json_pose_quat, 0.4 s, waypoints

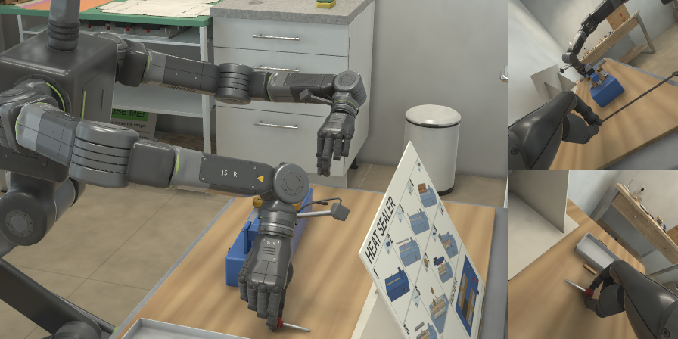R 573 -427 27, 0 0 -100, -12 -99 0, 4, tips 15 33 124, 15 61 126, 7 44 70, -10 40 61, -21 40 55. L 603 119 69, -6 -37 -93, 15 91 -38, 0, tips 13 -42 123, 23 -47 125, 6 -53 125, -10 -42 60, -22 -41 54. Base. Camera 735 -1506 753, -16 91 -39, 98 17 -1
{"right": {"position": [0.573, -0.427, 0.027], "rotation": [0.000, 0.998, -0.061, 0.000], "gripper": 0.004, "thumb": [0.015, 0.033, 0.124], "index": [0.015, 0.061, 0.126], "middle": [0.007, 0.044, 0.070], "ring": [-0.010, 0.040, 0.061], "little": [-0.021, 0.040, 0.055]}, "left": {"position": [0.603, 0.119, 0.069], "rotation": [0.018, -0.078, -0.978, 0.191], "gripper": 0.000, "thumb": [0.013, -0.042, 0.123], "index": [0.023, -0.047, 0.125], "middle": [0.006, -0.053, 0.125], "ring": [-0.010, -0.042, 0.060], "little": [-0.022, -0.041, 0.054]}, "base": [0.000, 0.000, 0.000]}

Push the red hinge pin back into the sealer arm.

{"right": {"position": [0.554, -0.407, 0.056], "rotation": [-0.002, 0.998, -0.057, 0.009], "gripper": 0.000, "thumb": [0.016, 0.043, 0.122], "index": [0.017, 0.052, 0.123], "middle": [0.007, 0.044, 0.065], "ring": [-0.010, 0.040, 0.058], "little": [-0.021, 0.041, 0.052]}, "left": {"thumb": [0.014, -0.046, 0.122], "index": [0.024, -0.050, 0.125], "middle": [0.006, -0.052, 0.124], "ring": [-0.010, -0.041, 0.059], "little": [-0.021, -0.041, 0.054]}}
